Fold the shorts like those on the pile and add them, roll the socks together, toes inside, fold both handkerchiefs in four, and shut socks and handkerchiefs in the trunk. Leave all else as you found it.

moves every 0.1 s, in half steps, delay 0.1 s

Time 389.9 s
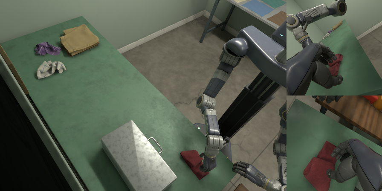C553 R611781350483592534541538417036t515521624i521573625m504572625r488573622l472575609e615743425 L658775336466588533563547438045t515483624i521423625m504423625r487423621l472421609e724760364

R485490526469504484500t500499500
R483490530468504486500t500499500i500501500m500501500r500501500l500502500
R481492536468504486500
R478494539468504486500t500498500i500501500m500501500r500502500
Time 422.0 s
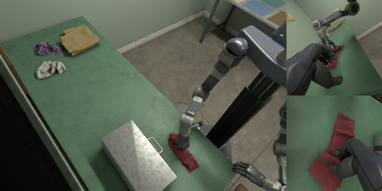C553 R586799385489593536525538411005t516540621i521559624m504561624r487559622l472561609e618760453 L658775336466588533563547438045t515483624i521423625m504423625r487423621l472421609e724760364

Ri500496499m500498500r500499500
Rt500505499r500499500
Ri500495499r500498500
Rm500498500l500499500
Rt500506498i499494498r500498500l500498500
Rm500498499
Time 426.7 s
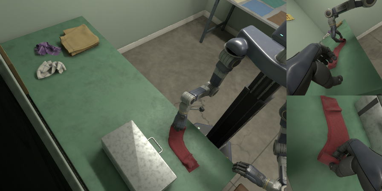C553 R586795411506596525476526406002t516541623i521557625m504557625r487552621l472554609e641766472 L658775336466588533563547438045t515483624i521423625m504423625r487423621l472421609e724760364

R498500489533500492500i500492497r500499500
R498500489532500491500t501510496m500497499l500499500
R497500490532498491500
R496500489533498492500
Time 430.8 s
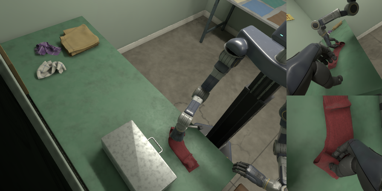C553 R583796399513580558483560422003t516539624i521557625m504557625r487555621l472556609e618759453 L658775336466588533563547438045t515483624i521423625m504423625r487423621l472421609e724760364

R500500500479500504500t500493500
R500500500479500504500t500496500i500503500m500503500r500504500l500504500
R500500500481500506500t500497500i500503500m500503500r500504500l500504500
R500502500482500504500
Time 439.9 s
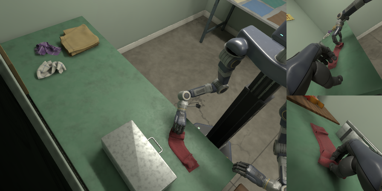C553 R585797402494593465486464408002t515540623i521557625m504557625r487553622l472555609e657765478 L658775336466588533563547438045t515483624i521423625m504423625r487423621l472421609e724760364

R500492490534494498500t502510497i500492498m500498499r500499500
R500490490534492498500
R500490490534492498500m500497499l500499500
R500492490534492498500t501511496i499492497r500499500
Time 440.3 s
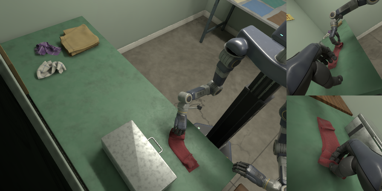C553 R585795400498599490491490401002t515540623i521556625m504557624r487553622l472555609e646766474 L658775336466588533563547438045t515483624i521423625m504423625r487423621l472421609e724760364

R501494488534492498500l500499500
R501494486534492498500l500499500
R501496486534492498500
R501496488534492498500
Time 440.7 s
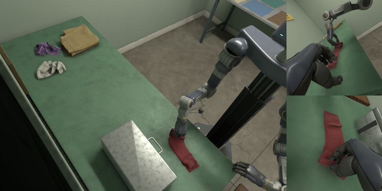C553 R585794398499599516497516401002t515540623i521556625m504556624r487552622l472554609e633766467 L658775336466588533563547438045t515483624i521423625m504423625r487423621l472421609e724760364

R501498488534490501500
R501498488534490501500
R501498488533492502500
R502500487533492502500
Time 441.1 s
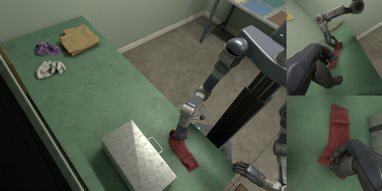C553 R585793396498591542503542409001t515540623i521555625m504556624r487552622l472553609e622762458 L658775336466588533563547438045t515483624i521423625m504423625r487423621l472421609e724760364

R502500487533490502500
R502500487533490502500
R504502485533492502500
R503502482523490502500
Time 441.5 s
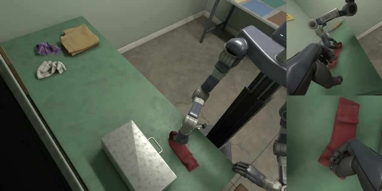C553 R585793394493577563508564423001t515540623i521555625m504556624r487552622l472553609e615757448 L658775336466588533563547438045t515483624i521423625m504423625r487423621l472421609e724760364

R501502478510486503500
R502504474500484500500
R503508472494482498500
R502508471491484498500
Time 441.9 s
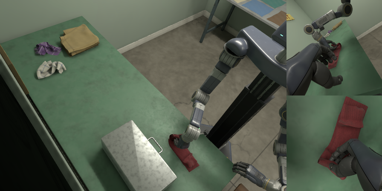C553 R585793389485569570514572432001t515540623i521555625m504556624r487552622l472553609e612752440 L658775336466588533563547438045t515483624i521423625m504423625r487423621l472421609e724760364

R502510471493488500500
R501508478496492499500
hold
hold
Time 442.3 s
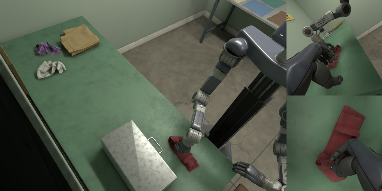C553 R585796383479572566521569431001t515540623i521555625m504556624r487552622l472553609e612750437 L658775336466588533563547438045t515483624i521423625m504423625r487423621l472421609e724760364

R500500503498500499500
hold
R500498503
hold
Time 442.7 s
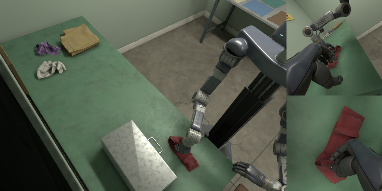C553 R585796382480573565522568430001t515540623i521555625m504556624r487552622l472553609e612750437 L658775336466588533563547438045t515483624i521423625m504423625r487423621l472421609e724760364

hold
R499498504
hold
hold
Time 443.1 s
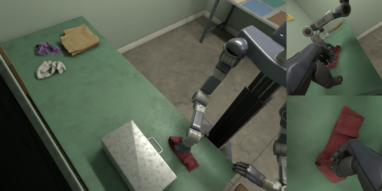C553 R585796382480573565522568430001t515540623i521555625m504556624r487552622l472553609e612750438 L658775336466588533563547438045t515483624i521423625m504423625r487423621l472421609e724760364

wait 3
R498488509503502502500
R496478515508506503500
R493476520508508503500
R492480524506508502500
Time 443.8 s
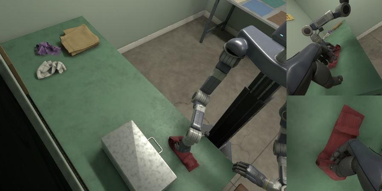C553 R585793384480571568520571432001t515540623i521555625m504556624r487552622l472553609e611750437 L658775336466588533563547438045t515483624i521423625m504423625r487423621l472421609e724760364

R492484527506510502500
R491488528507510500500
R494492518504508501500
hold
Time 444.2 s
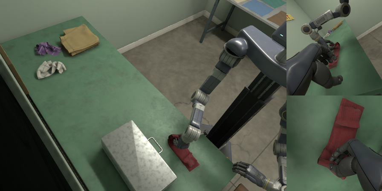C553 R583790389484567572514574434001t515540623i521555625m504556624r487552622l472553609e610750439 L658775336466588533563547438045t515483624i521423625m504423625r487423621l472421609e724760364

R500500503500500500500
hold
hold
hold
R507502490500492500500
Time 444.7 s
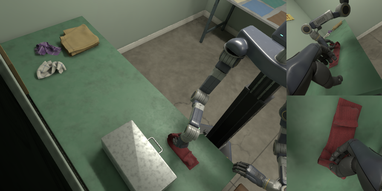C553 R582790390485567573513574434001t515540623i521555625m504556624r487552622l472553609e610750439 L658775336466588533563547438045t515483624i521423625m504423625r487423621l472421609e724760364

R512504477502486501500
R515504474502484501500
R515504474500484500500
R514506475497482498500
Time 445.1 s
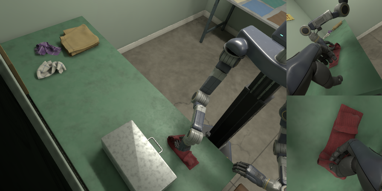C553 R585791385478566572519575437001t515540623i521555625m504556624r487552622l472553609e610749436 L658775336466588533563547438045t515483624i521423625m504423625r487423621l472421609e724760364

R515508476495482496500
R514510478494482498500
R514510478492482497500
R514514481489482494500
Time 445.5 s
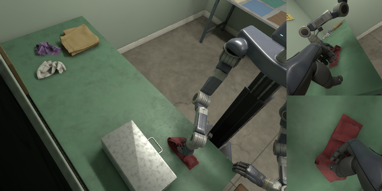C553 R587793379470569566529573438001t515540623i521555625m504556624r487552622l472553609e611748433 L658775336466588533563547438045t515483624i521423625m504423625r487423621l472421609e724760364

R512514484489482494500
R509508492492488497500
R504502498
hold
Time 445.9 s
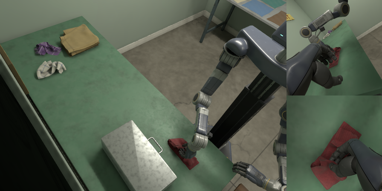C553 R589795375465573558538568437001t515540623i521555625m504556624r487552622l472553609e612748434 L658775336466588533563547438045t515483624i521423625m504423625r487423621l472421609e724760364

hold
R496488509508504506500
R491478516519508512500
R491480516523508512500
R493486512523508512500
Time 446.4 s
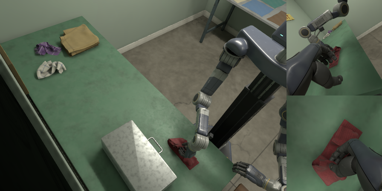C553 R588793377464568564533573441001t515540623i521555625m504556624r487552622l472553609e612747432 L658775336466588533563547438045t515483624i521423625m504423625r487423621l472421609e724760364

R494490511523506512500
R494494511523504512500
R496498509525504514500
R498500509525504514500
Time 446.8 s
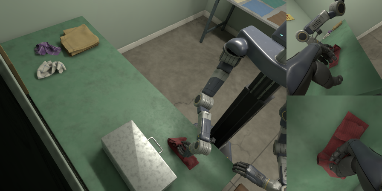C553 R586791379462552577523586454001t515540623i521555625m504556624r487552622l472553609e612742425 L658775336466588533563547438045t515483624i521423625m504423625r487423621l472421609e724760364

R498502509524504511500
R498502509522504511500
R499500504512502507500
hold
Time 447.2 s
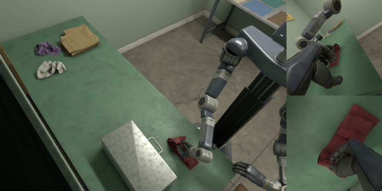C553 R586790381461533586514594470001t515540623i521555625m504556624r487552622l472553609e615734417 L658775336466588533563547438045t515483624i521423625m504423625r487423621l472421609e724760364

R502498504500500500500
hold
hold
hold
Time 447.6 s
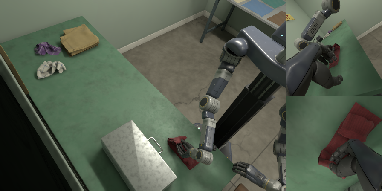C553 R586790381461531587513595472001t515540623i521555625m504556624r487552622l472553609e615733416 L658775336466588533563547438045t515483624i521423625m504423625r487423621l472421609e724760364

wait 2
R502502497496500499500
R506506492491500496500
R507506490488500493500
R508506493485500494500
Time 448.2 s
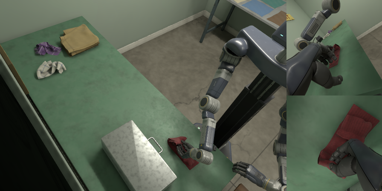C553 R586791380461534586514594469001t515540623i521555625m504556624r487552622l472553609e615733416 L658775336466588533563547438045t515483624i521423625m504423625r487423621l472421609e724760364

R508506493483498492500
R508504493483498492500
R505504494482498491500
R506504495482498491500
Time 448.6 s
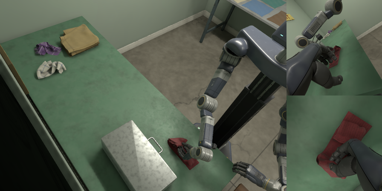C553 R588793377462546580519589458001t515540623i521555625m504556624r487552622l472553609e614737420 L658775336466588533563547438045t515483624i521423625m504423625r487423621l472421609e724760364

R505504496482496491500
R504504495482496491500
R502504497482498491500
R504502498482498491500
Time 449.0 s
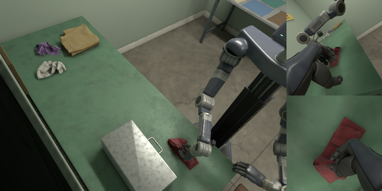C553 R589795375464559572526580447001t515540623i521555625m504556624r487552622l472553609e613742425 L658775336466588533563547438045t515483624i521423625m504423625r487423621l472421609e724760364

R502502501489498494500
R500500503
hold
hold
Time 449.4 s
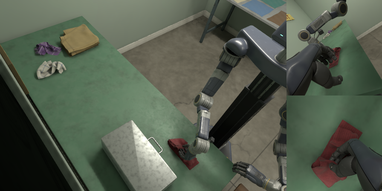C553 R589796374466567566530575441001t515540623i521555625m504556624r487552622l472553609e613745429 L658775336466588533563547438045t515483624i521423625m504423625r487423621l472421609e724760364

hold
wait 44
R502498501491496496500
R504498498482494491500t501505499i500496499m500499500r500502500l500503500
R506498499478494489500t500498501i500502500m500502501r500506500l501506500e494518528
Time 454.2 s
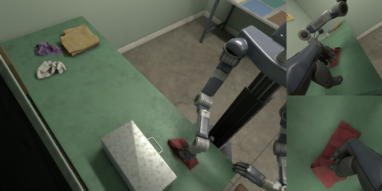C553 R590796374466570563533571438001t515540623i521555625m504556625r487552622l472553609e613746430 L658775336466588533563547438045t515483624i521423625m504423625r487423621l472421609e724760364

R503498500480496490500t500493501i500505500m500505501r501507499l500506500
R503500500480498490500t500492501i500506500m500505500r500508500l500508500
R504500498480498487500t500493501m500503500r500505500
R504498498480500487500i500503500m500503500r500505500l500505500
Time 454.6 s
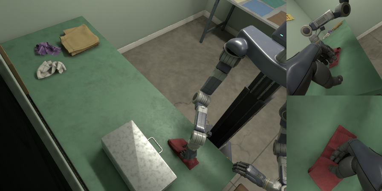C553 R591796373471582550540558429013t515533624i521561625m504561625r487560621l472562609e612750436 L658775336466588533563547438045t515483624i521423625m504423625r487423621l472421609e724760364

R504500498481500488500t500497500i500503500m500503500r500504500l500504500
R502500497480500490500l500503500
R501502498480500490500t500497500i500502500m500502500r500502500l500503500
R502500497480500487500i500502500m500502500r500502500
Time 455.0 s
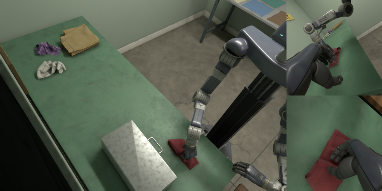C553 R591796371478590537545543421020t515530625i521564625m504564625r487565621l472567609e614753441 L658775336466588533563547438045t515483624i521423625m504423625r487423621l472421609e724760364

R504502498480500487500t500497500i500503500m500503500r500503500l500503500
R503502500478500489500
R503502500480500490500t500497500i500503500m500503500r500503500l500503500
R503504500481500488500
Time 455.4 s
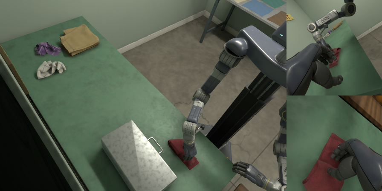C553 R592797370487597522548526416026t515526625i521567625m504567625r487568621l472570609e616756445 L658775336466588533563547438045t515483624i521423625m504423625r487423621l472421609e724760364

R504504498481500488500
R503502500488500493500
hold
hold
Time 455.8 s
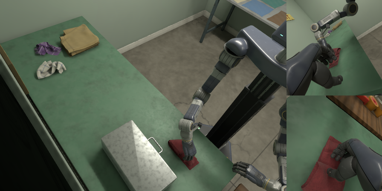C553 R593798368493599512549513414029t515525625i521569625m504569625r487569621l472571609e617758449 L658775336466588533563547438045t515483624i521423625m504423625r487423621l472421609e724760364

hold
hold
R500500503
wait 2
R500484503495500496500t500498500i500502500m500502500r500501500l500502500
R499468504488500493500t500497500i500503500m500503500r500503500l500503500
R497466508486502492500r500502500
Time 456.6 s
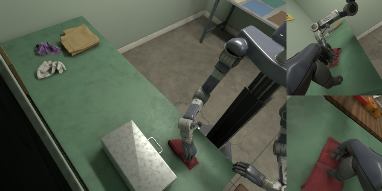C553 R593796368495599509549511414031t515524625i521570625m504570625r487570621l472572609e617758449 L658775336466588533563547438045t515483624i521423625m504423625r487423621l472421609e724760364

R497472510486502492500t500497500i500503500m500503500r500503500l500503500
R496480509484500491500
R492488511481500488500t501497500i500503500m500503500r500503500l500503500
R488496516478500486500t501496500i500503500m500503500r500504500l500504500
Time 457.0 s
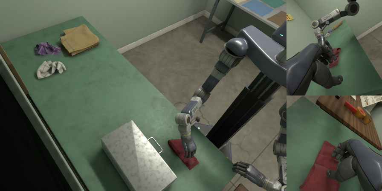C553 R592791369501600497549497413038t514521625i521573625m504573625r487573621l472576609e618759451 L658775336466588533563547438045t515483624i521423625m504423625r487423621l472421609e724760364

R483496522475500486500
R481498528477500488500t500495500i500504500m500504500r500504500l501504500
R476498532477500488500t500497500
R472500537475500486500t500495500i500505500m501505500r500505500l500505500
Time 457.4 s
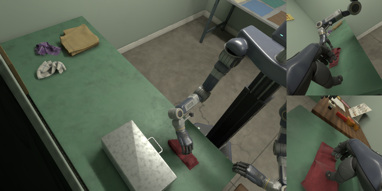C553 R589790374511597480548477415046t515516625i521577626m503578625r487578621l472580610e621761456 L658775336466588533563547438045t515483624i521423625m504423625r487423621l472421609e724760364

R467500540475500486500t500497500i500503500m501503500r500503500l500502500
R465502544478500486500t500495500i500505500m500505500r500505500l500504500
R468502543480500487500l500503500
R480500527486500492500
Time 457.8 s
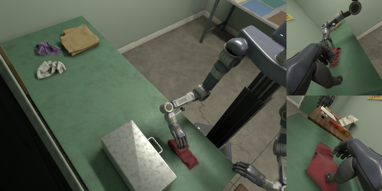C553 R582790381521590463544457421056t515511625i521582626m504583625r487583622l472585610e621762459 L658775336466588533563547438045t515483624i521423625m504423625r487423621l472421609e724760364

R493498510
hold
hold
hold
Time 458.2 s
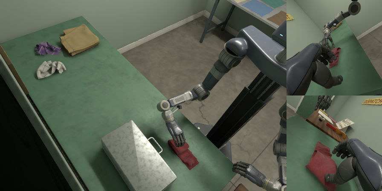C553 R580790383523588459543453423059t515510625i521584626m504584625r487584621l472587610e620762460 L658775336466588533563547438045t515483624i521423625m504423625r487423621l472421609e724760364

hold
R493504522500510500500t500502500i500499500m500499500r500496500l500496500
R486512542500520500500t500507500i499497500m500498500r500494500l500494500
R491516536500520500500t500505500i500495500m500495500r500495500l500497500
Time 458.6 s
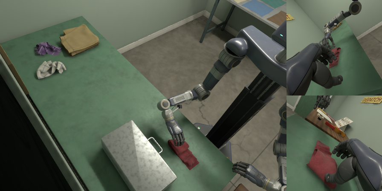C553 R579791386521588458539453421058t515511625i521583626m504584625r487582621l472584610e621762460 L658775336466588533563547438045t515483624i521423625m504423625r487423621l472421609e724760364

R497516518500514500500t500500499i500499500m500499500l500498500
R501518506t500505500i500497500m500497500
R500520500t500501500
R504524495t500505500i500497500
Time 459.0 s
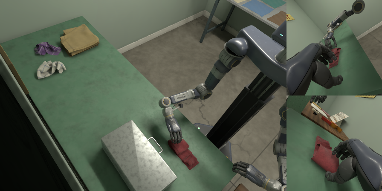C553 R578795389517588456532453418049t515516624i521580626m504580625r487579622l472581610e626764463 L658775336466588533563547438045t515483624i521423625m504423625r487423621l472421609e724760364

R505522494t500499500i500499500m500499500
R502514497
hold
R502502501t499497500
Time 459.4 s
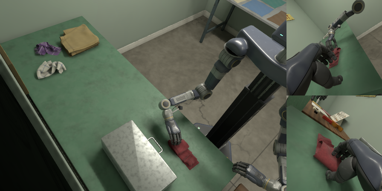C553 R578798388517588456532453418046t516518624i521578626m504579625r487579622l472581610e626764463 L658775336466588533563547438045t515483624i521423625m504423625r487423621l472421609e724760364

Rt499496500
hold
Rt499498500i500498500m500498500r500498500l500499500
R503502500t500503500m500499500r500494500l500494500
R502504497t500508499i500495499m500498499r500494500
R504506495t500512498i500493499m500497499r500495500l500495500
Rt500510498m500496499r500497500l500497500
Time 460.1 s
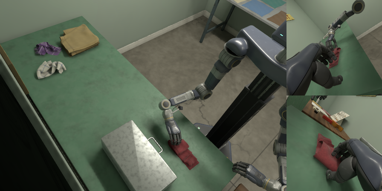C553 R578799388517588457532453418041t516521624i521575625m504577625r487574622l472576610e626764463 L658775336466588533563547438045t515483624i521423625m504423625r487423621l472421609e724760364

R503500500t500508499i500495500m500496500r500497500l500497500
R503500500t500507499i500495499m500496500r500497500l500497500
R502500497t500506499i500495499m500496500r500497500l500497500
R502502497t500505499i500495499m500496500r500496500l500496500
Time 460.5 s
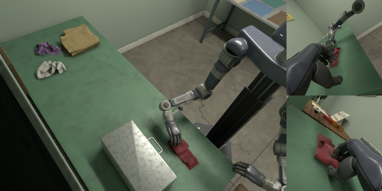C553 R579799387517588456532453418023t516532622i521568625m504572624r487570622l472572610e626764463 L658775336466588533563547438045t515483624i521423625m504423625r487423621l472421609e724760364

R501502498t500504500i500496500m500496500r500496500l500496500
R501500498t500504500i500497500
R502500497t501504500i500496500m500497500r500497500l501497500
R504502498t501504499m500497500r500497500l501497500
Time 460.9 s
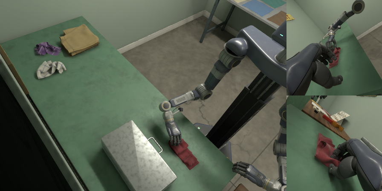C553 R579800386517588456532453418014t516537622i521564624m504568624r487565622l472567610e625764463 L658775336466588533563547438045t515483624i521423625m504423625r487423621l472421609e724760364

R504502498t501504499i500496500m500496500r500496500l500496500
Rt500504499i500496499
R501502498t500504499i500495499m500497499r500497500l500498500
R502504497t500505499m500497499l500498500
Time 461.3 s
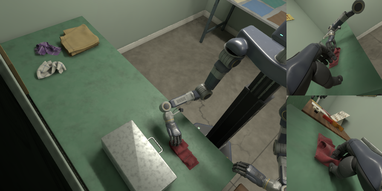C553 R579800385517588456532453418008t516539622i521561624m504564625r487561622l472563610e626764463 L658775336466588533563547438045t515483624i521423625m504423625r487423621l472421609e724760364

Rr500498500
R502502497i499495499m500497500l500498500
Rt501506498r500498500
R503502500m500497500
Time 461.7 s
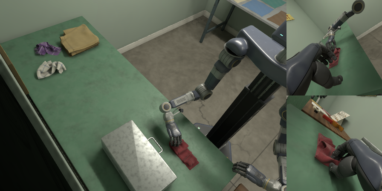C553 R580801384517588456532453418007t516540622i521560625m504563624r487559622l472561610e625764462 L658775336466588533563547438045t515483624i521423625m504423625r487423621l472421609e724760364

Rt501507498i500494498r500498500l500499500
Rm500497499
Rl500499500
hold
Rr500499500l500499500
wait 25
R503494500514498505500
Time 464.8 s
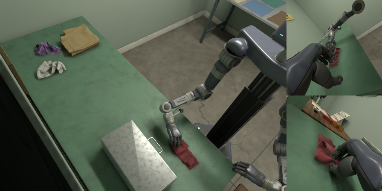C553 R580801384517588456532453418006t516540622i521560625m504561624r487557622l472559610e626764462 L658775336466588533563547438045t515483624i521423625m504423625r487423621l472421609e724760364

R504486495524496511500
R504482491528496513500
R507480490530496513500
R507480490530496513500
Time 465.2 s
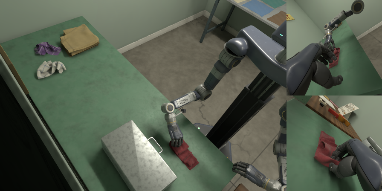C553 R580798383511595473538470412006t516540622i521560625m504561624r487557622l472559610e624763461 L658775336466588533563547438045t515483624i521423625m504423625r487423621l472421609e724760364

R507482490528496513500
R508484489528494513500m500498500
R507484488528494513500
R510486487528494513500
